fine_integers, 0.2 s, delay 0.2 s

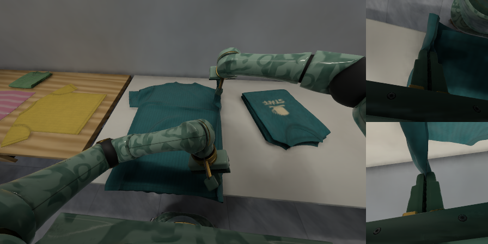R 732 -128 144, 71 -7 -70, 0 100 -10, 2. L 277 -99 47, -25 -42 -87, 0 90 -43, 2. Base. Camera 165 6 489, 62 5 -78, 8 -100 0
73160,-12802,14449,-462,23448,-1168,231,27745,-9893,4740,-829,-28169,6421,235,0,0,0

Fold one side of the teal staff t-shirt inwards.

73219,-10858,14978,-456,23306,-1166,0,27705,-9171,4890,-940,-27971,7329,0,12,-9,1
